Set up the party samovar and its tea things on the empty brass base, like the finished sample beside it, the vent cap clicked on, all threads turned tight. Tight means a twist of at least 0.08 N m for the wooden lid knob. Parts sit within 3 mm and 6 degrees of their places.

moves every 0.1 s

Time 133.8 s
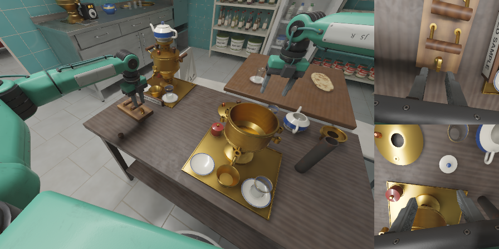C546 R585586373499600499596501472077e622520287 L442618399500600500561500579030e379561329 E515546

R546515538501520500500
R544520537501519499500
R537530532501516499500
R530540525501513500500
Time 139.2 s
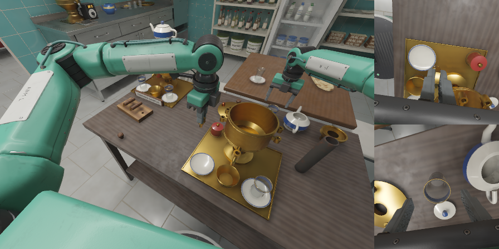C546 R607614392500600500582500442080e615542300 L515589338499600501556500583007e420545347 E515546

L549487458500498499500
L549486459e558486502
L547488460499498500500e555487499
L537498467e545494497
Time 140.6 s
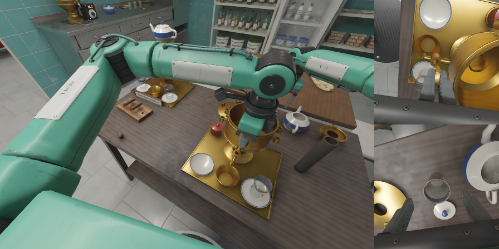C546 R607614392500600500582500442080e614542300 L541591316500600500553500585007e454541348 E515546

hold
hold
L498499499
L498501499
L498502499
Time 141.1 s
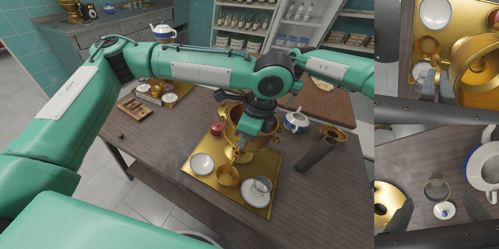C546 R607614392500600500582500442080e614542300 L541591316500600500553500585007e453542348 E515546

L498503499
L497504499
L497505499500500499500
L498504499
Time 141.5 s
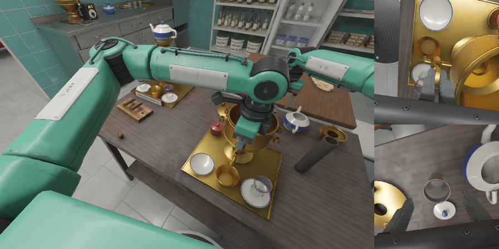C546 R607614392500600500582500442080e614542300 L540593316501600500553500585007e452543349 E515546

L498504499
L498504499
L499504499
L499504499
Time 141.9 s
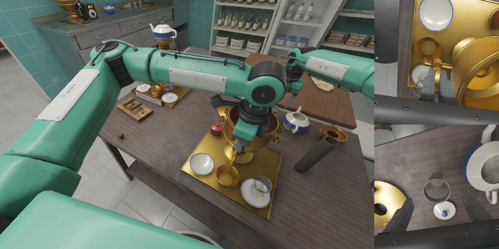C546 R607614392500600500582500442080e614542300 L540596316501600500552500585007e452544349 E515546

L499505499
L499505500
L499505499
L499504499
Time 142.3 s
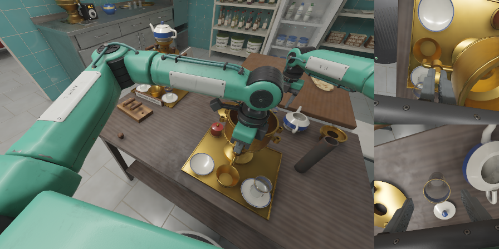C546 R607614392500600500582500442080e614542300 L540598316501600500552500585007e452546349 E515546

L499504499
L499504499
L499503499
L499502499
L499499499
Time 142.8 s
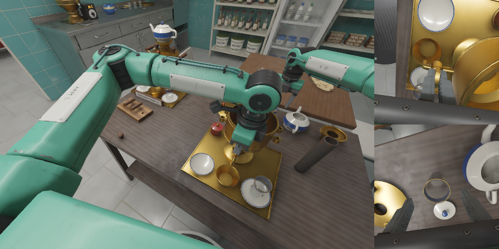C546 R607614392500600500582500442080e614542300 L540600316501600500552500585007e452547349 E515546

hold
hold
hold
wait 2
L499499500500500500517
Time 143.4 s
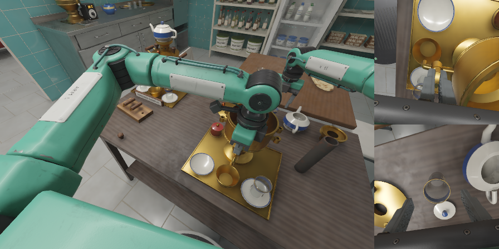C546 R607614392500600500582500442080e614542300 L540600316501600500552500585007e452547349 E515546

hold
hold
hold
R499501499 L499497499
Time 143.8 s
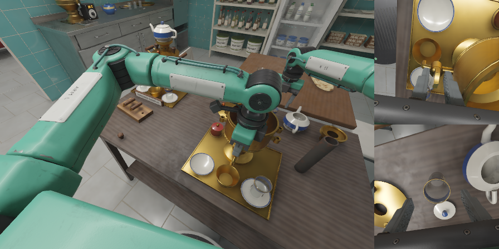C546 R607614392500600500582500442080e614542300 L540599316501600500553500585024e452547349 E515546

R499507499 L499491499
R499514499 L498480499500500500506
R499520499500500499500 L497468499
R499521499 L487466501
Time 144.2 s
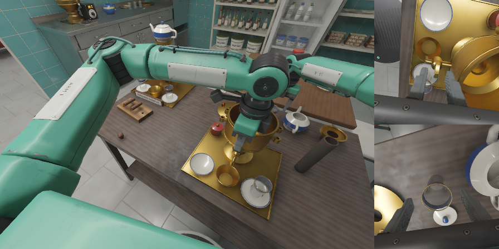C546 R607622392500600500582500442080e614546301 L539589316501600500553500585030e452543349 E515546

R499517498 L468474503500498500500
R499510499 L451483505500496500500e452493500
L442491507500496500500e442498498
L443497506499496500500
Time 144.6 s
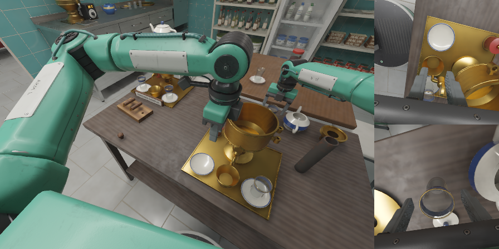C546 R607626392500600500582500442080e614549301 L518583319501600500548499588030e433539348 E515546

L451502504499497501500
L465505503500498501500
L482508501
L494508500
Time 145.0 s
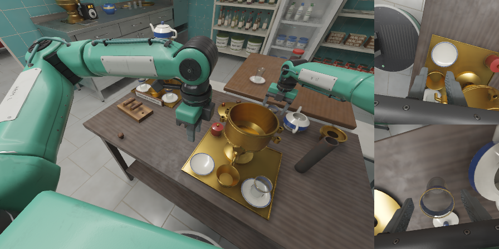C546 R607626392500600500582500442080e614548301 L505586320501600500546500589030e417542346 E515546

hold
L500501499
hold
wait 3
L501500499
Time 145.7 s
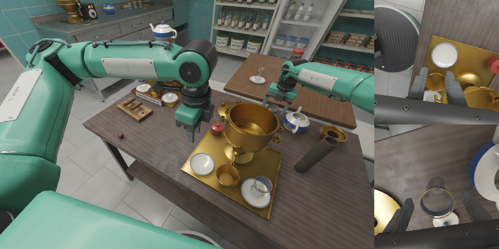C546 R607626392500600500582500442080e614548301 L505587321500600500546500589030e416543346 E515546

hold
hold
hold
R500499499500500500465
hold
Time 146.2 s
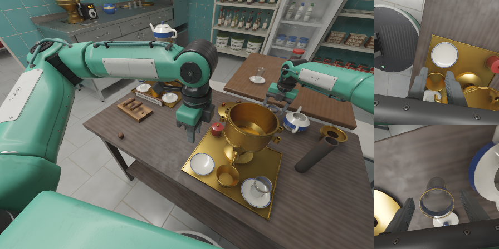C546 R607626392500600500582500442066e614549301 L506587321500600500546500589030e417543346 E515546

hold
R499499498
hold
hold
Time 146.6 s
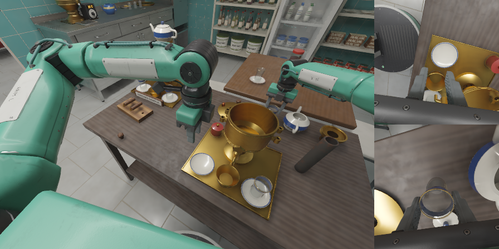C546 R607626392500600500582500442051e614548301 L506587321500600500546500589030e417543346 E515546

hold
R500492499 L493501502500497500500
R500482499 L485504506500494500503
R499465499 L471509512500490500500
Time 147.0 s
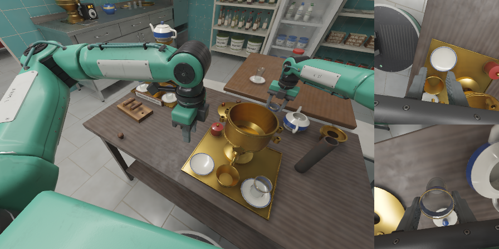C546 R607621392500600500582500442051e614547301 L501588323500600500540500592033e413544345 E515546

R498451498 L458514519500486500503e452512484
R498440498 L448518523500482500500e443512476
R499435498 L444519525500480500503
R498432497500499500500 L442520527500479501500
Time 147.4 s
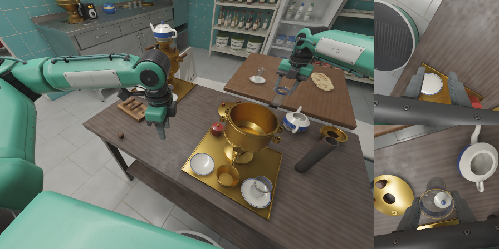C546 R607595392500600500582500442051e614535299 L479597334501600499513501599039e389550335 E515546

R494433494500497500500 L442520527501479501503
R485439487500494500500 L444520526501480501500
R475445480500490500500e497469489 L443519526500480500508
R464458471500486500500 L443519526500479500500
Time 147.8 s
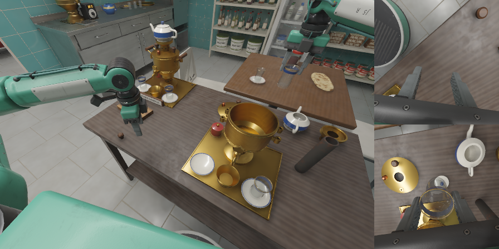C546 R599569386501600501588500452051e613521294 L453606346501600499482501598050e367556318 E515546

R455470465499482500500 L443520527501479501500
R451484462499480500500 L444520527501480501500e477504469
R449494460499479501500 L445520526500480501500e481501472
R447499459500479501500 L455522522501484501500
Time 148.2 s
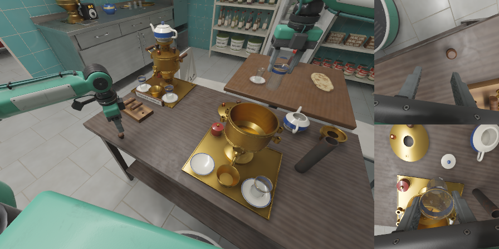C546 R577563370501600500598499481051e617512287 L429615358500600499453501588050e356558303 E515546

R447500459500479501500 L469525515501489501500
R447501459499478500500 L483522508501493500500
R447501460499478500500e492491500 L494516503
R446501459499479501500 L500508500
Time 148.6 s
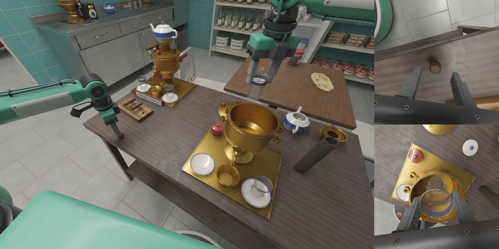C546 R553563353501600500599499514051e617508284 L422625362500600500445500584050e353560299 E515546

R446501459500479501500 L501501499500500501500
R447503460500478501500
R448508460499479501500
R450519462499480501500e479500515
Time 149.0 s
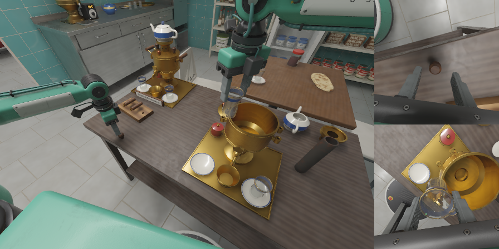C546 R530566336500600500590500544051e611506287 L423625362500600500445500584050e354560299 E515546

R455532466500482500500
R466546475500486500500
R477556483500491501500
R489562491500495501500
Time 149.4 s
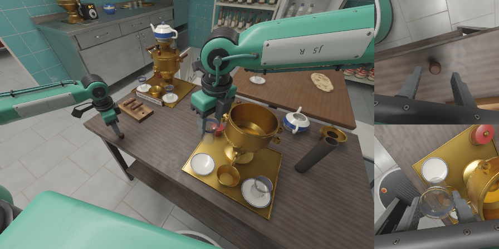C546 R517587326501600500580499560051e603511295 L423625362500600500445500584050e354560299 E515546

R496563496e493529519
R499558498e493526516
R500551498e494524514
R501536499e496518510
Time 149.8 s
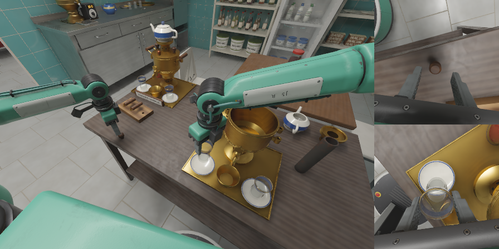C546 R516612325500600500579500561051e600522302 L423625362500600500445500584050e354560299 E515546

R501521499e497512506
R501509499e499506503
Re500503501
hold
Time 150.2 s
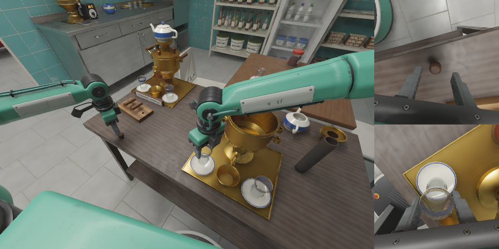C546 R516616325500600500579500561051e599525304 L423625362500600500445500584050e354560299 E515546

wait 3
L501498499
R501499499
hold
hold
R501503500500500501500 L503505499
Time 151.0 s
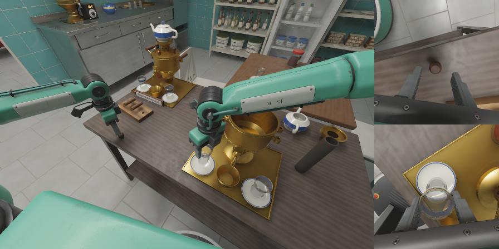C546 R516615325500600500579500561051e599525304 L423624362500600500445500584050e354560299 E515546

R500508500 L504512500
R500512500500500501500 L504520501
R500513500 L504524501500500499500
R500511499 L503521500
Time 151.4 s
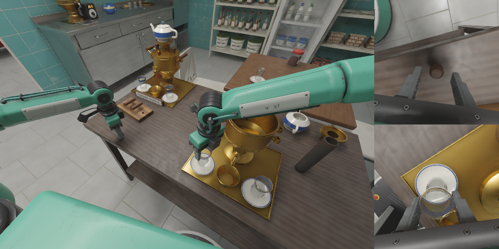C546 R516620326499600500579501561051e599528305 L424633362500600500445501584050e355562301 E515546

R500508499 L501514499
L500506498
R501500499 L501501499
hold
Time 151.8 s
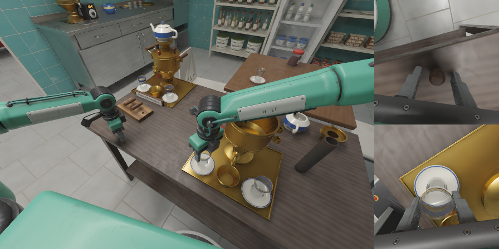C546 R516623326499600500579501561051e599529306 L425637362501600500445501584050e355563302 E515546

L500499499500500500462
hold
hold
L501498499
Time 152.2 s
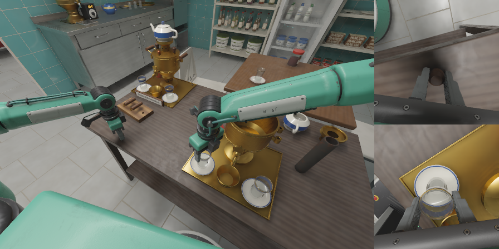C546 R516623326499600500579501561051e599529306 L425637362501600500445501584024e355563302 E515546

hold
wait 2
R501500499500500500519
hold
hold
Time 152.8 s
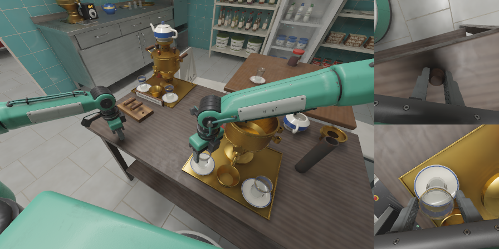C546 R516623326499600500579501561070e599530306 L425637362501600500445501584024e355563302 E515546

R500499499
R500495499 L501495499
R500488499 L501488499
R501475498 L503478500501499500500
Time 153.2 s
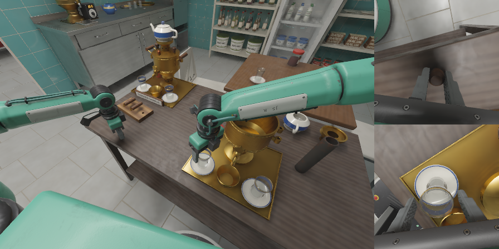C546 R516621326499600500579501561070e599528305 L425635362501600500445501584024e355563302 E515546

R502459497e506477489 L507468501500496500500
R507447496e510472484 L519466503500489500500
R513441493500501500500e516471479 L536470508500479500500
R521439489500503500500 L551479512500471501500e529495542
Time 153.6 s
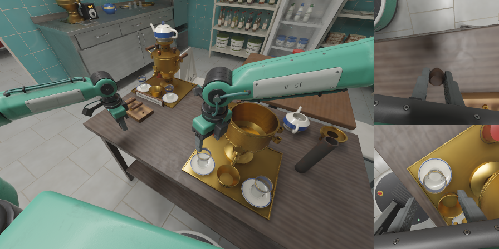C546 R519599325499600500580501560070e605517298 L433622365501600500431501573024e359561308 E515546

R530442485500504500500 L560490514500466500500
R537448481499504500500 L562496515501464500500
R543454478499505499500 L562499515501463499500
R543465478500505499500e535489462 L563499516501462499500
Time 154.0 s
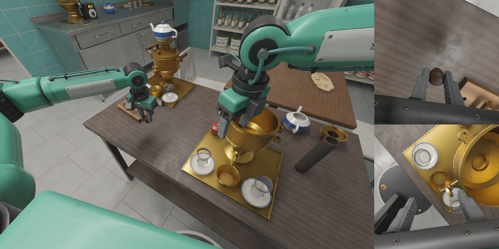C546 R534576317499600500584501555070e619508281 L460619371500600500404500527024e377561327 E515546

R537480482500504499500e529496469 L563499515501463499500
R525494487e520502480 L563499515501463499500
R512506493499501500500 L563499516501462500500
R504508498 L563499516501462500500e561502526
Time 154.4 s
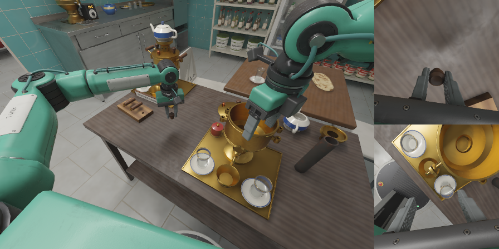C546 R545572312499600500586500552070e628507272 L487619378500600501404500471024e401562342 E515546

R501505499 L562499516501462499500e560499521
L562498516501463499500
L562498516501463499500
L562499515501462499500
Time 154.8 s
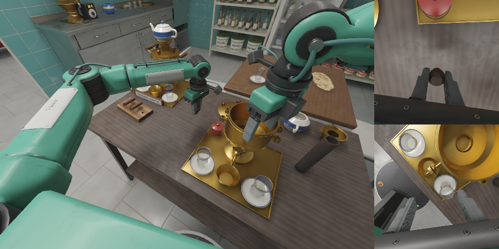C546 R545573312499600500586500552070e628508272 L515618385500600500435500424024e428561350 E515546

L561499515501463500500
L562499516501463500500e573498497
L562499516502462499500
L553503515502467499500
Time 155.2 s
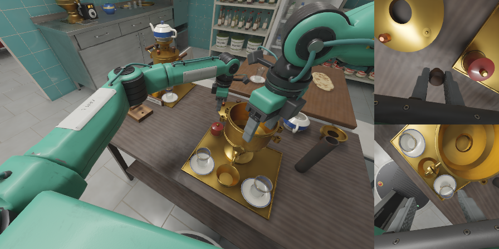C546 R545573312499600500586500552070e628508272 L543618392499600500487500401024e460561349 E515546

L539511511501475500500
L523516507501484500500
L509516503
L500511502501498499500
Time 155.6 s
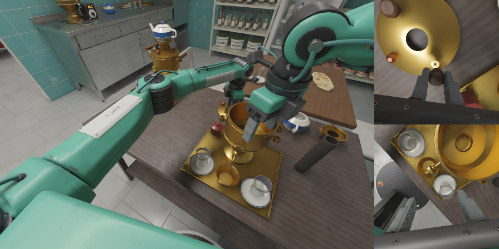C546 R545573312499600500586501552070e628508272 L555624395499600501512501401024e477565343 E515546

L498504501
hold
hold
hold
hold
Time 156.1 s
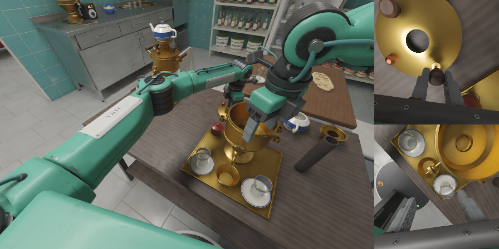C546 R545573312499600500586501552070e628508272 L555626395499600501513501401024e477566343 E515546

hold
R498499500 L497499499
R497499500
hold
hold
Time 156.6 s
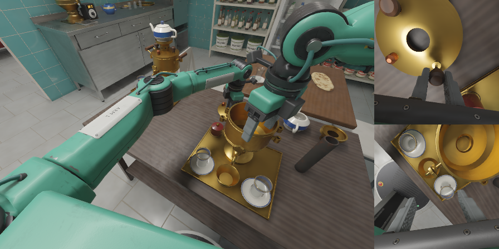C546 R544573312499600500586501552070e628508272 L555626395499600501513501401024e476566344 E515546

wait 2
L499501499
L499503500
L499504500501500499500
L499504499
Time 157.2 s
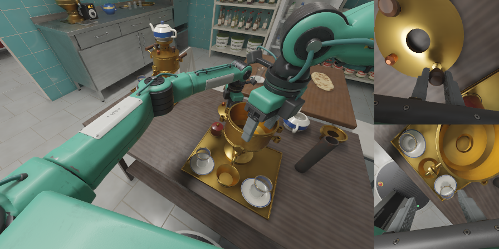C546 R544573312499600500586501552070e628508272 L555627396500600502513502401024e476567344 E515546

L499505499500500499500
L499505499
L499504499
L499504499
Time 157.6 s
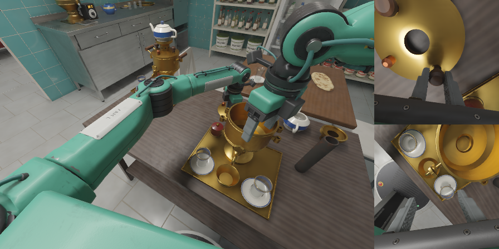C546 R544573312499600500586501552070e628508272 L555630396501600502513502401024e476568344 E515546

L499504499
L499502499
R499500499
hold
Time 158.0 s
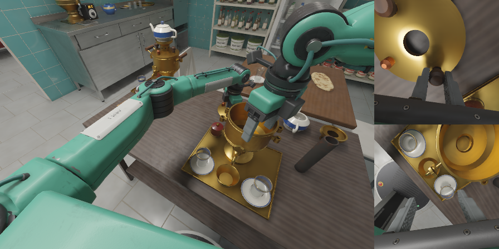C546 R544573312499600500586501552070e628508272 L555631396501600501513501401024e477569343 E515546

R499499500 L499499499
hold
hold
hold
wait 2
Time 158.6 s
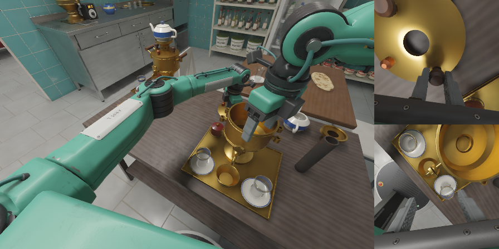C546 R544573312499600500586501552070e628508272 L555631396501600501513501401024e476569343 E515546

L499499499500523500500
L499499499500546500500
L499499499500554500500
L499499499500555500500e502499498
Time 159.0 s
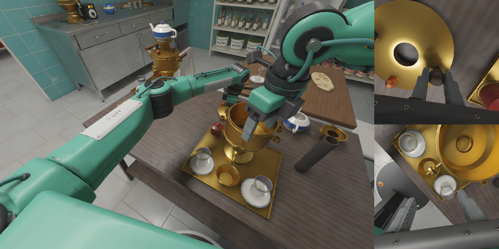C546 R544573312499600500586501552070e628508272 L555631396501600501459501409024e476569343 E515546

L499499499500554500500
L499499499500555500500
L499499499500555500500
R499499499 L499499499500554500500e505498498
